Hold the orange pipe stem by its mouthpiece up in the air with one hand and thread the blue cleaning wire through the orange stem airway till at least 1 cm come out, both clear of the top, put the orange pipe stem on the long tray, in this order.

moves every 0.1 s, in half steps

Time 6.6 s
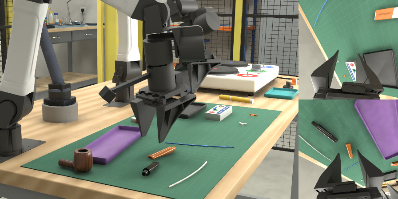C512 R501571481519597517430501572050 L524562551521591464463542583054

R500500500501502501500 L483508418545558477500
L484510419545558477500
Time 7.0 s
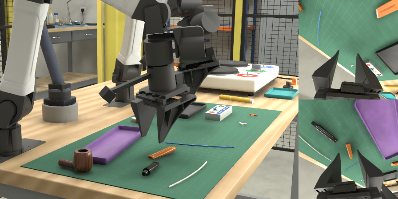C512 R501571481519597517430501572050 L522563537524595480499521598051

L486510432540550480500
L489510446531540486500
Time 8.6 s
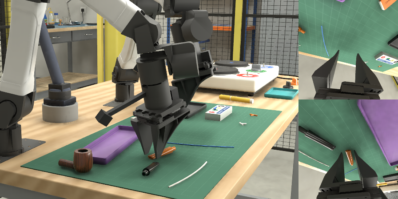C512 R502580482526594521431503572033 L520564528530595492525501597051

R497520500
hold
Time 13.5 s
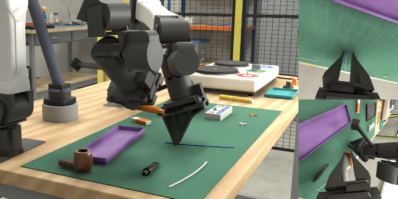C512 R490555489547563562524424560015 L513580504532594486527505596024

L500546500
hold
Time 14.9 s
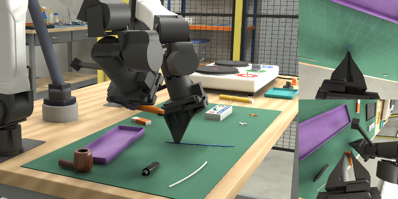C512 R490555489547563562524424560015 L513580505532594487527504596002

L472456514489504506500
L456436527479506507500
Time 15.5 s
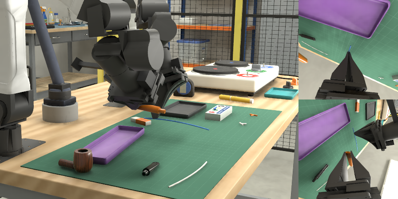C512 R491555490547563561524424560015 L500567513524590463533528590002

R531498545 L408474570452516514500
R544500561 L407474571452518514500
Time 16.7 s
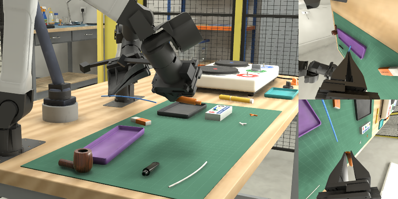C512 R512555520547563562524423559015 L472556534497550413539580545002

hold
hold
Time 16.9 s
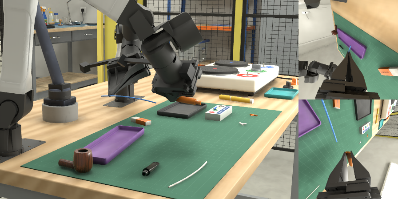C512 R512555520547563562524423559015 L472556534497550413539580545002

hold
hold
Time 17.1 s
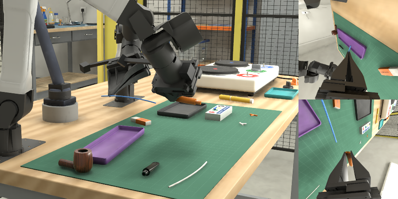C512 R512555520547563562524423559015 L472556534497550413538580545002

L504492499499498501500
L510484496500494503500
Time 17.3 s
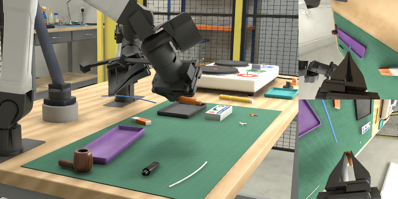C512 R512555520547563562524423559015 L472556534498550413538581545002

L514474491503488503500
L521468487504486504500
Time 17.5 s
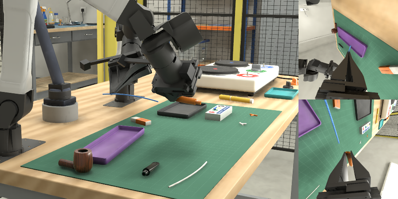C512 R512555520547563562524423559015 L474554533500551414535580548002

L527470487503486503500
L524478490
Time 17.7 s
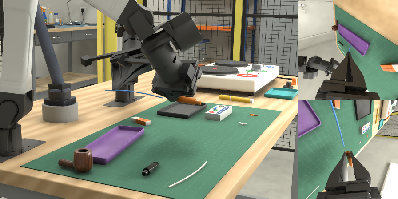C512 R512555520547563562524423559015 L476552532503552415533580550002

L521486493
L517492494500496500500
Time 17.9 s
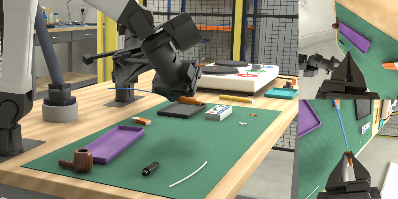C512 R512555520547563562524423559015 L478551532504552415532580550002

L510496496
hold
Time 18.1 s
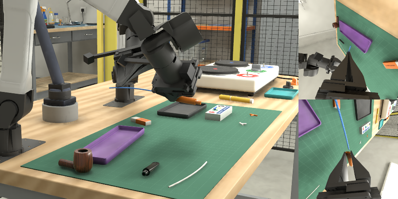C512 R512555520547563562524423559015 L478551532504552414532580550002

L504500499501500501500
hold
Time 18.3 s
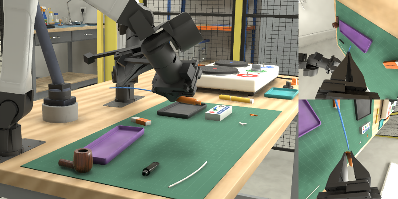C512 R512555520547563562524423559015 L478551532504552415532580550002

hold
hold
R503498503503500503500
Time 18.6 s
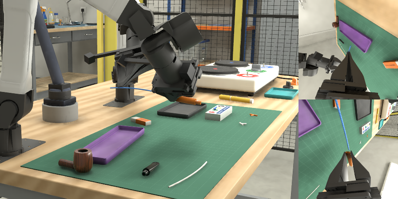C512 R512555520547563562524423559015 L479551532504552415532580550002

R501496507506500503500 L500500500500502497500
R499494510507500504500 L500502500
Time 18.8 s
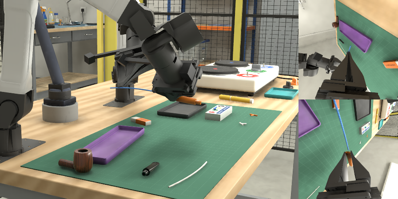C512 R512554521547562563525423558015 L478551532504552415533580550002

R497494508507502504500 L503502500501502496500
hold
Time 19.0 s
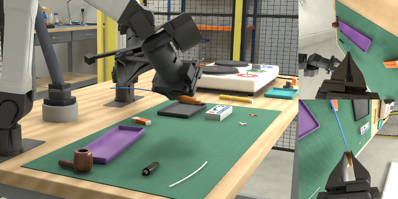C512 R512554521546562563526422557015 L479551532504552415533580550002

R499498504503500503500
hold
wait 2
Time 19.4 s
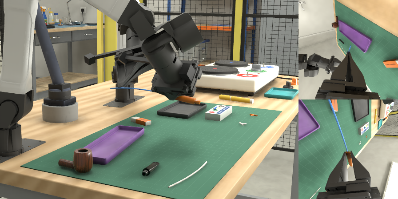C512 R512554521546562564527422556015 L479551532504552415534580550002

R497498503501498501500 L501500499500500500500
R492500503501496501500 L500498497500498503500
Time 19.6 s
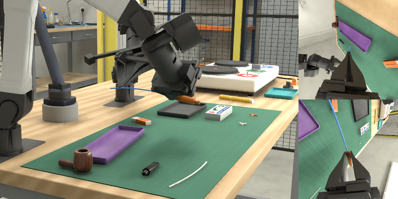C512 R512554521546562564527422556015 L479551532504552415534580550002

R490500504503496503500 L499498499
R490500507504496504500
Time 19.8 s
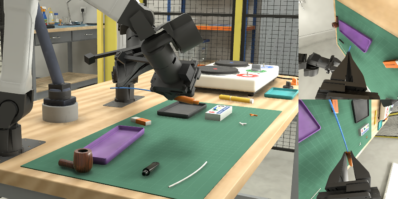C512 R511554521545562565527422556015 L478551532504552415533580550002

R490498507503496506500
R490500504503498506500
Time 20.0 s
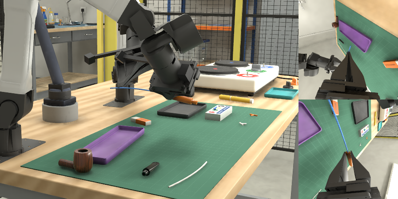C512 R510554522543562565528422556015 L478551532504552415533580550002

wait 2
R497500503501498501500
hold
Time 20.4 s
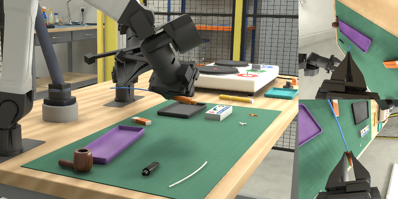C512 R510554522542562566529422555015 L478551532504552415533580550002

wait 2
L506500497
L511500494501500501500
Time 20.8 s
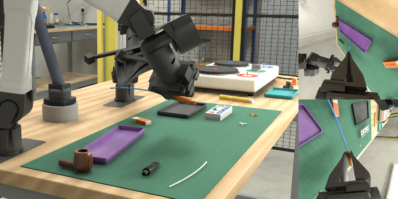C512 R510554522542562566529422555015 L479551532504552415533580550002

L517498491
L525496489501500504500
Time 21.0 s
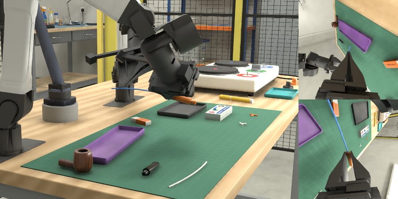C512 R510554522542562566529422555015 L480551531504552415532580551002

L531496486501500504500
L537498486503500506500
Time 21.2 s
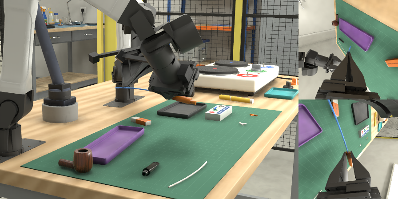C512 R510554522542562566529422555015 L482551530503553415531580551002

L538500484503500506500
L542500483503500506500
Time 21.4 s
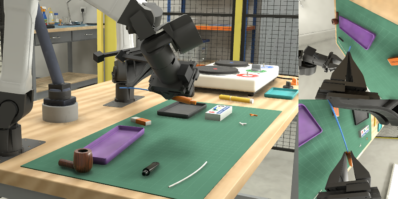C512 R510554522542562566529422555015 L485551529503553415530580551002

L544502481503500506500
L547502481503500506500
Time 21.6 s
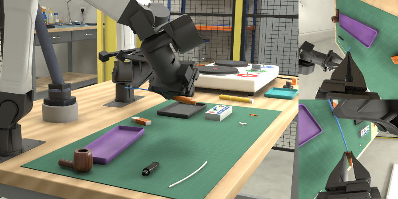C512 R510554522542562566529422555015 L489551527502554416529581552002

L545500483504500507500
L544500481
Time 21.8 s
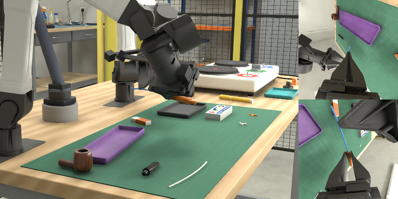C512 R510554522542562566529422555015 L493551526501555416527581553002

L542500483503500506500
L542500483503500506500
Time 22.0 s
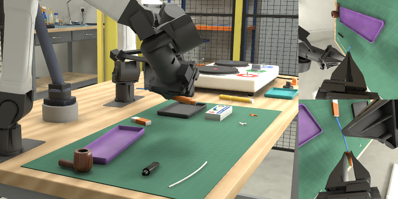C512 R510554522542562566529422555015 L497551524500555417526581553002

L537500486503500506500
L530498487501500504500
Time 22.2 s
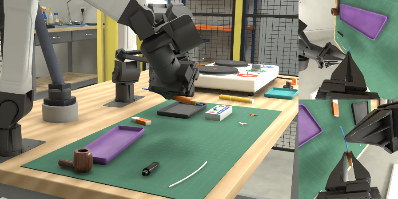C512 R510554522542562566529422555015 L500551523499556417524580554002

L520498491
L511498494
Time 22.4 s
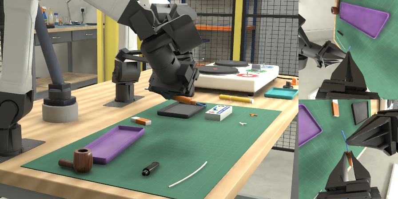C512 R510554522542562566529422555015 L502551523498557418523580555002

hold
hold
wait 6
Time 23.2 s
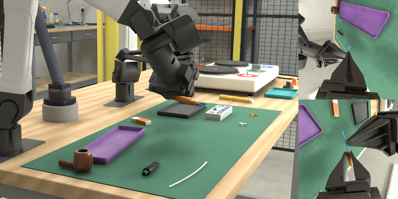C512 R510554522542562566529422555015 L502551522498557418523580555002

L506496497499500499514
hold
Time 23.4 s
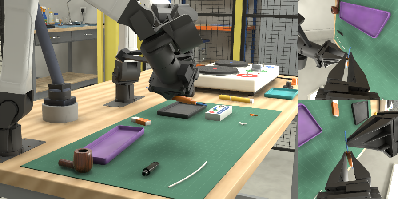C512 R510554522542562566529422555015 L502551523498557418524580555016

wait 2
L503494500
L500490506
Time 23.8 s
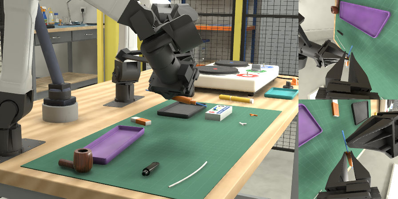C512 R510554522542562566529422555015 L502551523498557418523580555016

L497484517500500500507
L494478534501502499500
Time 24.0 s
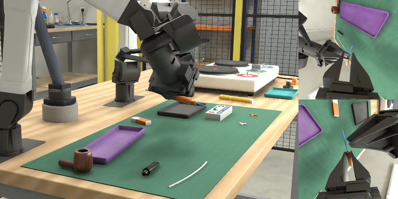C512 R510554522542562566529422555015 L502550524498557418524580555023

R497500503500496500500 L494476551504504496506
R494500500499492499500 L497480565508510491500
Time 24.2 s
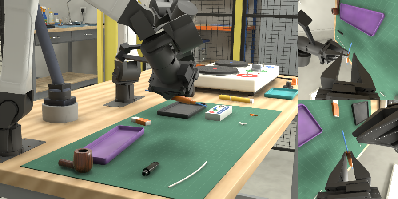C512 R509554522542562566528422556015 L502547528498557418526579555029

R490502496493486496500 L504490572513514487506
R483502494489478492500 L516500575518520482500
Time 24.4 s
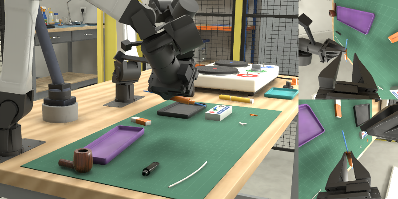C512 R508554522540563566525423559015 L502547535497561421531576557035

R476504487484468487500 L521504572518522479504
R470506485480460486500 L526500565517522477500
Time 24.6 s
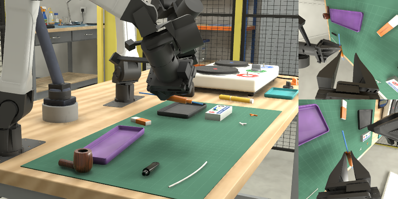C512 R506555521536565567516425565015 L504548541496566425540570559039

R467508482476456485500 L523498554514520480500
R465506479474454483500 L517498540511514486500
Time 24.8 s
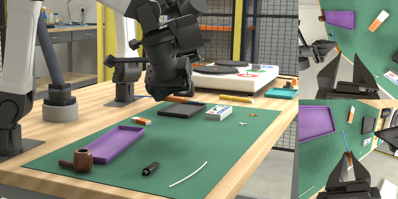C512 R503555519530569566503430571015 L506548545495570429547565560039

R465508476474454483500 L510498524507510490500
R465508476474452483500 L504498513
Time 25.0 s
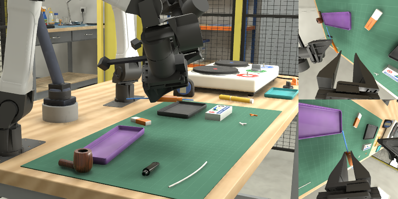C512 R500556517525572565490436576015 L507548547495572430550562560039

R466508477474452483500
R465508479474452483500
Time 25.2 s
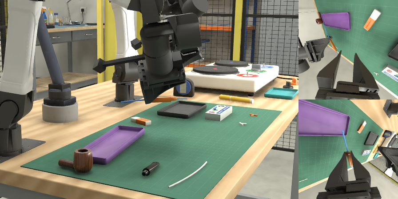C512 R497557515519576562475442578015 L507549548495572431551562560039

R466510477474452483500 L503494500
R465510476473454482500
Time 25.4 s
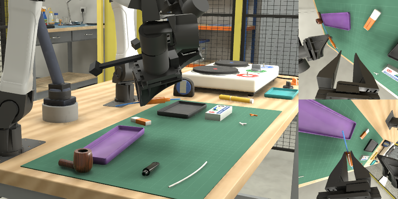C512 R494558513514580559462449578015 L507548547495572431551562560039

R465506476474454480500
R465504476474452480500
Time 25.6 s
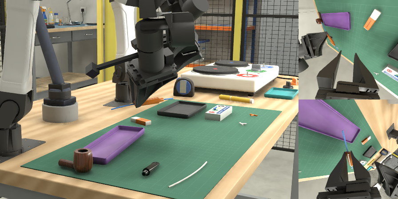C512 R492559512512582555452456576015 L507548547495572431551562560039

R465506476474452480500
R465510476473452482500
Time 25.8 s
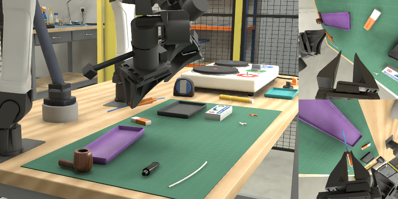C512 R488559509509587549436467570015 L507548547495572431551562560039

R465510476474452483500
R465510476474452483500
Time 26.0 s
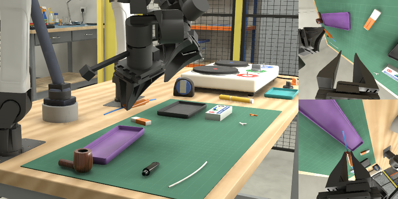C512 R485560507506590544425475562015 L507548547495572431551562560039

R463512475474454483500
R460520475473454482500
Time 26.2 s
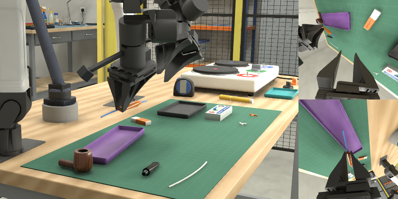C512 R482561505506593537417484553015 L507548547495572431551562560039

R459530473474456483500
R462542473477458483500
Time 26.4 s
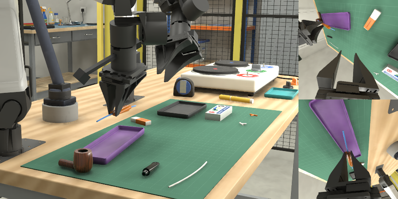C512 R478564503506595531410491542015 L507548547495572431551562560039

R467544476482464487500
R476538482486474489500
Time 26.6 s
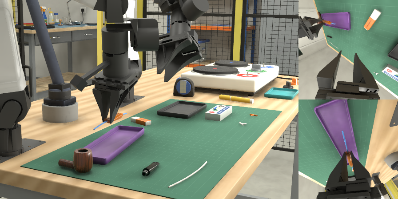C512 R475568501506596527406497533015 L507548547495572431551562560039

R486528489491482492500
hold
